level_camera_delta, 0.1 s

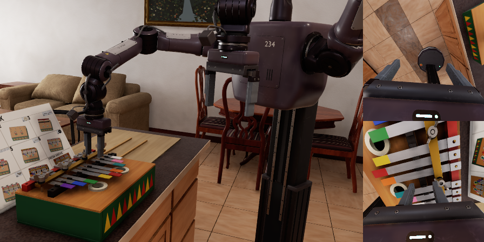R -276 384 1072, 0 100 0, -89 0 46, 42. L 112 137 732, 0 100 0, -63 0 78, 110. Base. Camera 548, 1 24 97, 100 -5 0

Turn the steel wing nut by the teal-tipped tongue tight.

R482500487499484500499 L500501499 B500500500
